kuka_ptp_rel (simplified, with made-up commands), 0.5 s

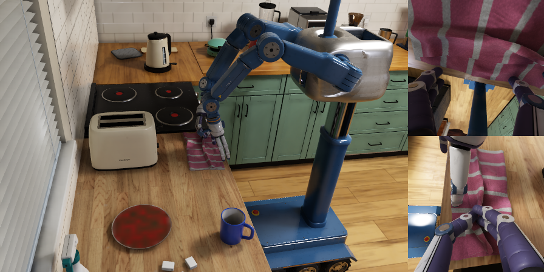R joints 114 -18 84 85 -39 -61, 600 36 33, 15 60 -79, 98 0 19, 0, tips 0 -4 146, 12 2 147, -12 6 148. L joints 115 -13 77 7 -49 106, 552 138 19, -22 4 -97, 15 -99 -8, 120, tips 0 69 146, 12 -68 147, -12 -67 147. Torso joints 840. Camera 908 1398 931, -18 -82 -54, -98 19 5

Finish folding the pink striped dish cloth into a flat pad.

R: PTP_REL {A1 -1.82, A2 0.63, A3 -2.69, A4 -2.00, A5 0.38, A6 1.65}
R: GRIP(0.1)
